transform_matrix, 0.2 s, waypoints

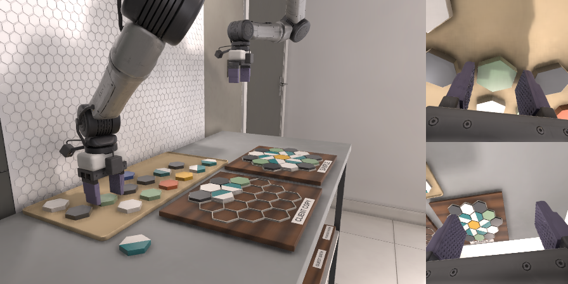R 230 -231 266, 0 0 -100, 0 -100 0, 94. L 293 397 26, 0 0 -100, -5 -100 0, 57. Base. Camera -243 872 309, 46 -86 -23, -88 -47 0
right matrix: 1.000 0.000 0.000 0.230 0.000 -1.000 -0.001 -0.231 0.000 0.001 -1.000 0.266; gripper: 0.094
left matrix: 0.999 -0.051 0.001 0.293 -0.051 -0.999 0.001 0.397 0.001 -0.001 -1.000 0.026; gripper: 0.057
base: 0.000 0.000 0.000

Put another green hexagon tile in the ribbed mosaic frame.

right matrix: 1.000 0.000 0.000 0.230 0.000 -1.000 -0.001 -0.230 0.000 0.001 -1.000 0.266
left matrix: 0.999 -0.051 0.001 0.293 -0.051 -0.999 0.002 0.398 0.001 -0.002 -1.000 0.025
